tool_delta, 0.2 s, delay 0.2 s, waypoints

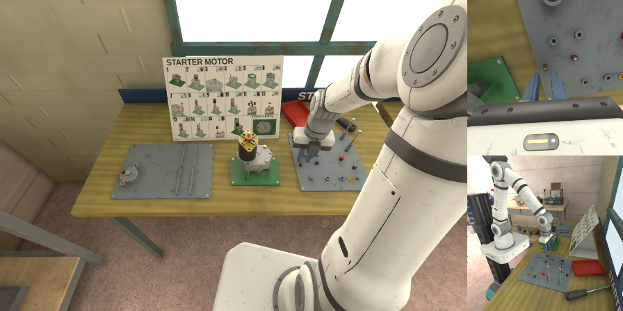R 236 555 420, 0 100 0, 99 0 -13, 19. Camera 605, 0 79 61, 100 0 0

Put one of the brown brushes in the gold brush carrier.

R499501509500500500500
